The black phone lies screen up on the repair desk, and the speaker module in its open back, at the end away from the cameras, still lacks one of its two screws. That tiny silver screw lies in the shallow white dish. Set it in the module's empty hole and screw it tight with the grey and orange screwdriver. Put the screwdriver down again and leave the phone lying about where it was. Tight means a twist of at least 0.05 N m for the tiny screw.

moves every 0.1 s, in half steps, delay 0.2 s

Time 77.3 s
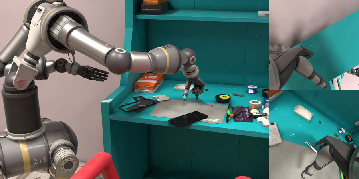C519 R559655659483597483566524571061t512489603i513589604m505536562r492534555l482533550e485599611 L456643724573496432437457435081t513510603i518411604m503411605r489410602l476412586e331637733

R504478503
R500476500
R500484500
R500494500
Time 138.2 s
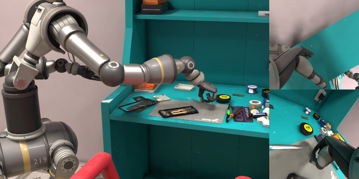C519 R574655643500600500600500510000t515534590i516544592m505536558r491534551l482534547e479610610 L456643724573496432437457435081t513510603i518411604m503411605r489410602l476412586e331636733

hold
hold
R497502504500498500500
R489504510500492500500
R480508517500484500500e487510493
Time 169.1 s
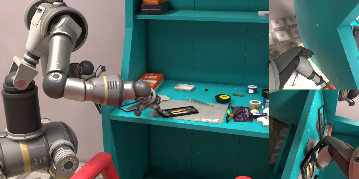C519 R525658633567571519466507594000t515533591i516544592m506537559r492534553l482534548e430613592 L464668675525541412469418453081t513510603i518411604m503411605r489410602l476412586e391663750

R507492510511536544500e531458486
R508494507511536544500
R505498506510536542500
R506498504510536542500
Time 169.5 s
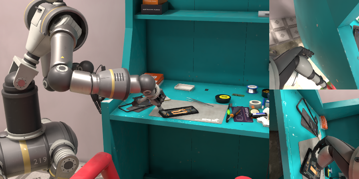C519 R526657634545589510492492599000t515533591i516544592m506537559r492534553l482534548e436605590 L464668675525541412469418453081t513510603i518411604m503411605r489410602l476412586e391663750

R506500504511534544500
R506502504511534544500
R506504504510536542500
R504502503510536542500
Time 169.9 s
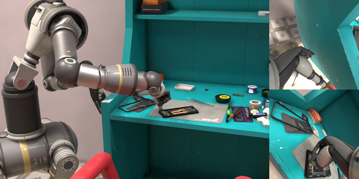C519 R526658635517598510522487597000t515533591i516544592m506537559r492534553l482534548e443599589 L464668675525541412469418453081t513510603i518411604m503411605r489410602l476412586e391663750

R505502502510536542500
R505504502511536544500e533474503
R505504502511534544500
R505504502509530536500
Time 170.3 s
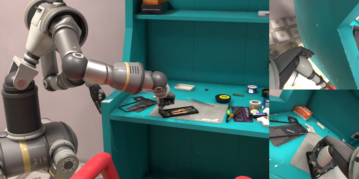C519 R527658636489598517551491586000t515533591i516544592m506537559r492534553l482534548e450595590 L464668675525541412469418453081t513510603i518411604m503411605r489410602l476412586e391663750

R503504501507524528500
R502502499505514518500
R500500500502506508500
hold
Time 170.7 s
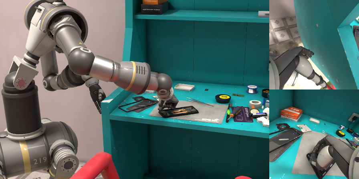C519 R527659636472592526566499575000t515533591i516544592m506537559r492534553l482534548e455592591 L464668675525541412469418453081t513510603i518411604m503411605r489410602l476412586e391663750

hold
hold
R500500500496514500500
R500500500493530499500
R498500501492538497500
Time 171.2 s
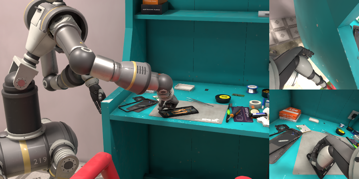C519 R527659637471592526567500574000t515533591i516544592m506537559r492534553l482534548e455592591 L464668675525541412469418453081t513510603i518411604m503411605r489410602l476412586e391663750

R497500499491538500500
R497500499491538500500
R500500500493538499500e478480493
R500500500493536499500
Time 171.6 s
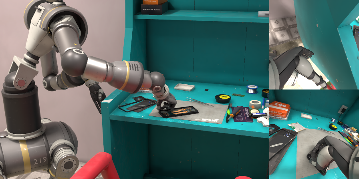C519 R527659637478594527583504555000t515533591i516544592m506537559r492534553l482534548e448592589 L464668675525541412469418453081t513510603i518411604m503411605r489410602l476412586e391663750

R498502501494534501500
R498500501497530499500
R500502500500524500500
R500502500500514500500
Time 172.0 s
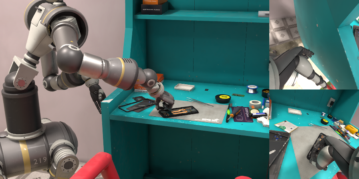C519 R527659637486595526595506531000t515533591i516544592m506537559r492534553l482534548e444589588 L464668675525541412469418453081t513510603i518411604m503411605r489410602l476412586e391663750

hold
hold
hold
R501502502
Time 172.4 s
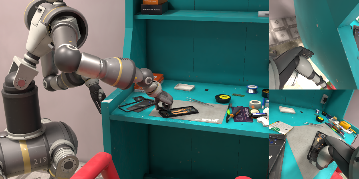C519 R527659637489596528598505519000t515533591i516544592m506537559r492534553l482534548e443589587 L464668675525541412469418453081t513510603i518411604m503411605r489410602l476412586e391663750

R499504503
R499504503
hold
R500502500
hold
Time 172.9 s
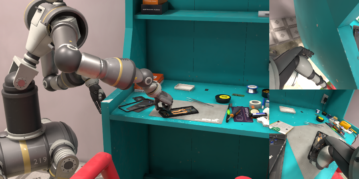C519 R527660637489596528598505520000t515533591i516544592m506537559r492534553l482534548e443589587 L464668675525541412469418453081t513510603i518411604m503411605r489410602l476412586e391663750

hold
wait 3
R500502500
hold
hold
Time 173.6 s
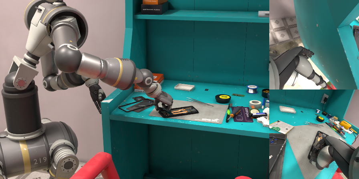C519 R527660637489596528598505520000t515533591i516544592m506537559r492534553l482534548e443589587 L464668675525541412469418453081t513510603i518411604m503411605r489410602l476412586e391663750

hold
hold
hold
hold
R502502499
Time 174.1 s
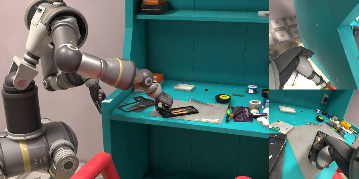C519 R527660637489596528598506520000t515533591i516544592m506537559r492534553l482534548e443589587 L464668675525541412469418453081t513510603i518411604m503411605r489410602l476412586e391663750

hold
hold
hold
Rt500501500i500499500
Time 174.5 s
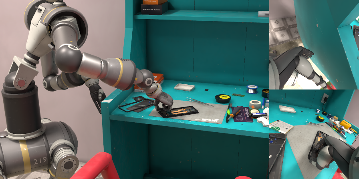C519 R527661637489596528598506520000t515534590i516543592m506537559r492534553l482534548e443589587 L464668675525541412469418453081t513510603i518411604m503411605r489410602l476412586e391663750

Rt500499500i500499500
Ri500501500
Rt500499500
Rt500499500i500502500
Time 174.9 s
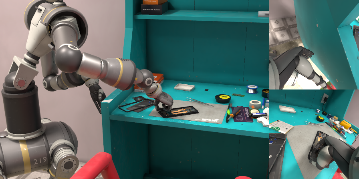C519 R527661637489596528598506520000t515533591i516543592m506537559r492534553l482534548e443589587 L464668675525541412469418453081t513510603i518411604m503411605r489410602l476412586e391663750

Rt500496500i499505500m500500501r500500501l500500501
Rt500496500i499506500m500500502r500500502
hold
Rm500500502l500500501
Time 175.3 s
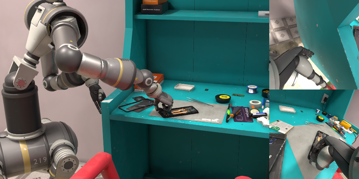C519 R527661637489596528598506520000t515530591i516548592m506537560r492534554l482534548e443589587 L464668675525541412469418453081t513510603i518411604m503411605r489410602l476412586e391663750

hold
hold
Rl500499501
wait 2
R500496500
R497490499
R497478499
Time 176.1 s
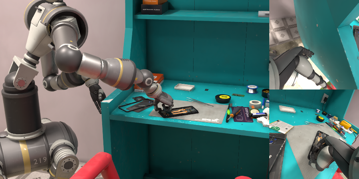C519 R527661637489596528598506520003t514528591i515550592m506537562r492534555l482533550e443589587 L464668675525541412469418453081t513510603i518411604m503411605r489410602l476412586e391663750

R500468500
R500460500
R499460498
R500474500
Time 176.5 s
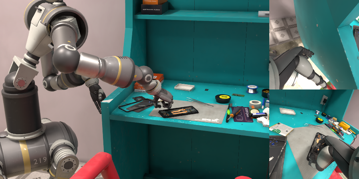C519 R527656637489596528598505520003t514528591i515550592m506537562r492534555l482533550e441589587 L464668675525541412469418453081t513510603i518411604m503411605r489410602l476412586e391663750

hold
hold
hold
Re498510501
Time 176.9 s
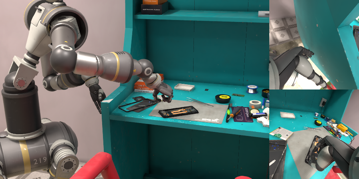C519 R527651637489596528598506520003t514528591i515550592m506537562r492534555l482533550e439589587 L464668675525541412469418453081t513510603i518411604m503411605r489410602l476412586e391663750

Re493530504
Re489542505
Re490546507
Re490546507
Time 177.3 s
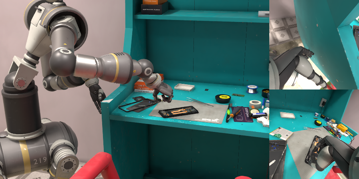C519 R527651637489596527598506520003t514528591i515550592m506537562r492534555l482533550e438595588 L464668675525541412469417453081t513510603i518411604m503411605r489410602l476412586e391663750

Re491552514
Re492554515
Re491556518
Re495556521
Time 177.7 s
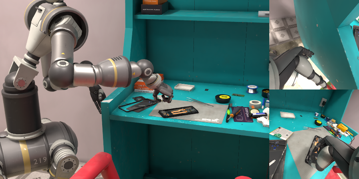C519 R527651637489596528598505520003t514528591i515550592m506537562r492534555l482533550e436603589 L464668675525541412469418453081t513510603i518411604m503411605r489410602l476412586e391663750

R501502502e497558524
Re499544521
hold
hold
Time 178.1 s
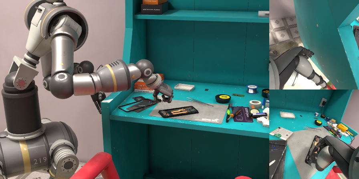C519 R527651637489596528598505519003t514528591i515550592m506537562r492534555l482533550e435617595 L464668675525541412469418453081t513510603i518411604m503411605r489410602l476412586e391663750

hold
hold
hold
R511498499498504501500t500497500i499503500
R526496498496508502500t500498500i499502500
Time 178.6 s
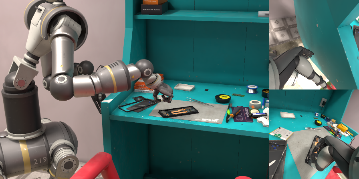C519 R527651637489596527598506519003t514528591i515550592m506537562r492534555l482533550e435617595 L464668675525541412469418453081t513510603i518411604m503411605r489410602l476412586e391663750

R546496497496512500500t500495500i499505500
R561496496493516499500t500499500i500501500
R574494496491520500500t500496500i500504500
R580494495491522500500t500498500i500501500
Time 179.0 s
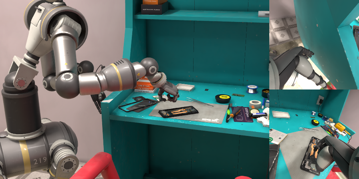C519 R536650636491596525599507511008t514525591i514554592m506537562r492534555l482533550e443614594 L464668675525541412469418453081t513510603i518411604m503411605r489410602l476412586e391663750

R582494494490522498500t499495500i499505499
R579494496490522498500t500499500i500501500
R565494496493518499500t500496500i500504500
R550494497493514499500t499494500i499506500e550450510
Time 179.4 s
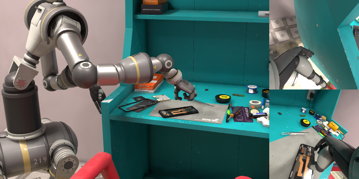C519 R553649635495598519600507494013t514521591i514558591m506537562r492534555l482533550e460602595 L464668675525541412469418453081t513510603i518411604m503411605r489410602l476412586e391663750

R543496496495512498500t499492501i499507500e540480516
R545498495495514498500t500499500i500501500e534518523
R552496496493516499500t500498500i500501500e538556539
R560498498494516501500t500497500i500501500e545570553
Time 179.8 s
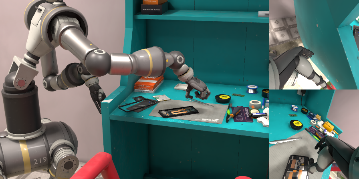C519 R564647633497599515598505483022t513515591i514563592m506537562r492534555l482533550e469598599 L464668675525541412469418453081t513510603i518411604m503411605r489410602l476412586e391663750

R570492500493518499500t499495500i499504500
R577492497490520498500t499495500i499504500
R584492497490522498500t500499500
R584492497490522498500t500498500
